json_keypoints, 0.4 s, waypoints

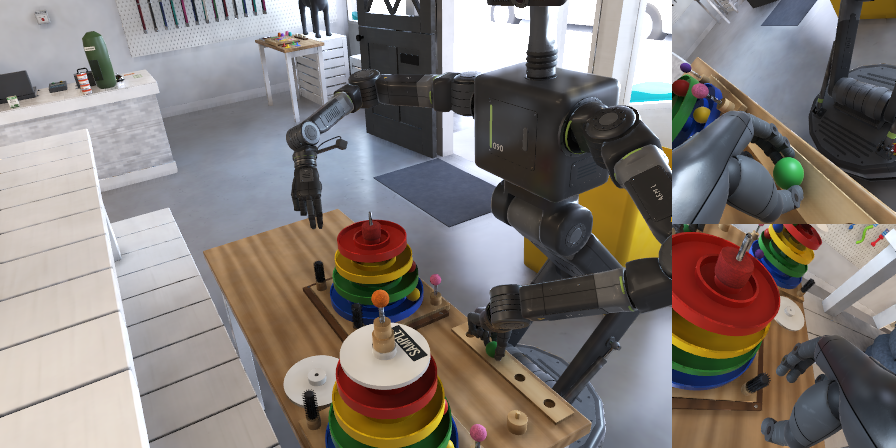R 479 -273 203, 0 0 -100, 40 92 0, 49, tips 15 15 124, 23 79 125, 6 79 125, -10 41 66, -21 39 60. L 281 208 28, 0 0 -100, 37 93 0, 30, tips 15 -24 124, 24 -68 126, 6 -69 125, -10 -40 64, -21 -39 57. Base. Camera 890 880 845, -33 -81 -48, -90 42 -10
{"right": {"points": [479.1, -272.8, 323.2, 465.5, -304.6, 203.2, 493.3, -241.0, 203.3], "thumb": [15.1, 14.6, 124.4], "index": [23.4, 78.7, 125.5], "middle": [6.0, 79.2, 125.3], "ring": [-9.9, 40.7, 66.0], "little": [-21.0, 38.7, 59.5]}, "left": {"points": [281.0, 208.1, 148.3, 290.3, 231.3, 28.4, 272.0, 185.3, 28.3], "thumb": [15.1, -23.7, 124.1], "index": [23.5, -67.9, 125.6], "middle": [5.8, -68.6, 125.3], "ring": [-9.8, -40.0, 63.6], "little": [-21.1, -39.1, 57.0]}, "base": [0.0, 0.0, 0.000]}

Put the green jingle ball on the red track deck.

{"right": {"points": [479.9, -273.9, 322.7, 465.7, -305.3, 202.7, 493.9, -242.1, 202.8], "thumb": [15.4, 15.2, 124.2], "index": [23.4, 78.2, 125.4], "middle": [6.0, 79.6, 125.2], "ring": [-10.1, 40.4, 66.2], "little": [-21.4, 38.7, 59.7]}, "left": {"points": [280.9, 207.2, 161.7, 287.8, 223.5, 41.7, 274.4, 191.1, 41.6], "thumb": [16.0, -39.1, 121.1], "index": [22.7, -60.8, 124.2], "middle": [5.8, -60.4, 123.1], "ring": [-9.7, -39.9, 58.7], "little": [-20.6, -39.1, 53.4]}, "base": [0.5, -0.2, 0.000]}
